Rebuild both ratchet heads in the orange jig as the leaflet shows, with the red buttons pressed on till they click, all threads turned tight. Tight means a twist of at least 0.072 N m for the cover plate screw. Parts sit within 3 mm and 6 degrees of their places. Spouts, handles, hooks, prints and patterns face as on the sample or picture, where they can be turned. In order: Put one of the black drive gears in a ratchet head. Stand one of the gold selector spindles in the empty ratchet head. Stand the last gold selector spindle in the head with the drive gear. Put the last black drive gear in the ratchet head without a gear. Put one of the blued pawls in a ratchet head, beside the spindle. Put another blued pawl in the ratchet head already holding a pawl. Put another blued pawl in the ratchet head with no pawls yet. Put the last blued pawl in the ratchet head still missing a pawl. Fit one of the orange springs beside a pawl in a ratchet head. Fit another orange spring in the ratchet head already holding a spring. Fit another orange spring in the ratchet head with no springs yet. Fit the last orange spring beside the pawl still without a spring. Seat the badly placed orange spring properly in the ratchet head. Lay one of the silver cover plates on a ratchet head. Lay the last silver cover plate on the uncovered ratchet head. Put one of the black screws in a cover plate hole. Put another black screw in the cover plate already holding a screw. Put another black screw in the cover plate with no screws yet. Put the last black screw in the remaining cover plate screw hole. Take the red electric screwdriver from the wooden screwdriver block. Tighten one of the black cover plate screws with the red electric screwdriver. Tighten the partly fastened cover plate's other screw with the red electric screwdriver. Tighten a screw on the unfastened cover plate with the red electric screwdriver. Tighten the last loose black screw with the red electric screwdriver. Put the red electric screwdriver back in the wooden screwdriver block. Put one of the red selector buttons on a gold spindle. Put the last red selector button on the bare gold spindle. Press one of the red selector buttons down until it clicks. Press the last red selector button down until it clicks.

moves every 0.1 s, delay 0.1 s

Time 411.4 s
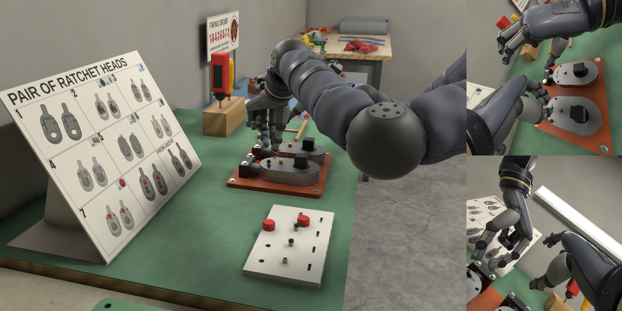C521 R520566506413548506451413489087t515496624i523597625m506597625r490540566l479539560e629591560 L521581484500600500532500405017t515470625i524436627m506441624r490460566l478461560e546545384

Lt500537500i493462499m499515461
Lt501530498i494474498m501507461
Lt501520497i495484497m501501477
Lt500511497i497491497m501501490
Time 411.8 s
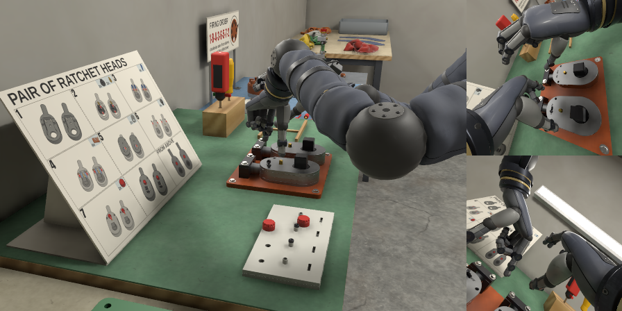C521 R520566506413548506451413489087t515496624i523597625m506597625r490540566l479539560e629591560 L521581484500600500532500405064t515507624i517400626m506456579r490460566l478461560e546545384

Lm500501495
Lm500500496
hold
hold
L500499500501499499500t500487502i499507502
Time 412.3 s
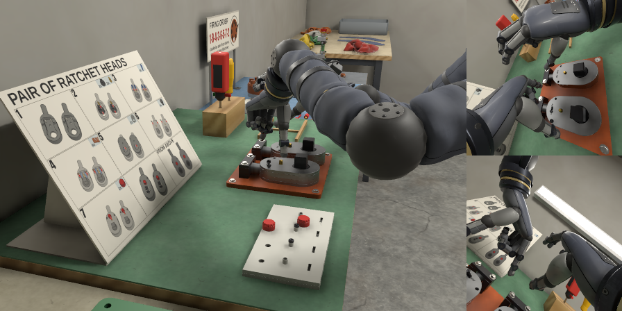C521 R520566506413548506451413489087t515496624i523597625m506597625r490540566l479539560e629591560 L521581484500600500532500405072t515512623i516394624m506457574r490460566l478461560e546545384

L500499499501498499500t500484500i499512502
L499500499503494497500t500484497i500511501
L499500499505490495500t500489491i500511496
L498500498506487494500t501488484i500510491
